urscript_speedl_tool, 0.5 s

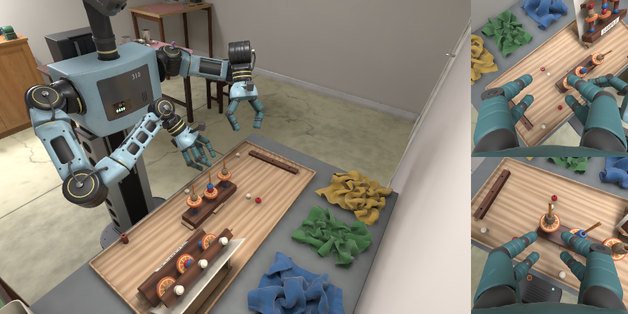R -85 594 712, 60 79 -14, -21 -1 -98, 34, tips 19 -25 131, 19 25 131, -19 25 131, -19 -25 131. L 46 467 739, 12 86 -50, -97 -1 -23, 50, tips 19 33 131, 19 -33 131, -19 -34 131, -19 34 131. Base. Camera 736, 2 63 78, 100 -2 0

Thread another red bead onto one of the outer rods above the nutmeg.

speedl(in_tool([-0.007, -0.164, 0.120, 0.10, 0.24, -0.12]), a=5) # right
rq_move(177) # right
set_thumb([0.000, 0.000, 0.000]) # right
set_index([0.000, 0.000, 0.000]) # right
set_middle([0.000, 0.000, 0.000]) # right
set_ring([0.000, 0.000, 0.000]) # right
speedl(in_tool([-0.002, -0.005, -0.002, 0.00, 0.00, 0.00]), a=5) # left
rq_move(140) # left
set_thumb([0.000, 0.000, 0.000]) # left
set_index([0.000, 0.000, 0.000]) # left
set_middle([0.000, 0.000, 0.000]) # left
set_ring([0.000, 0.000, 0.000]) # left
set_base([0.000, 0.000, 0.000])
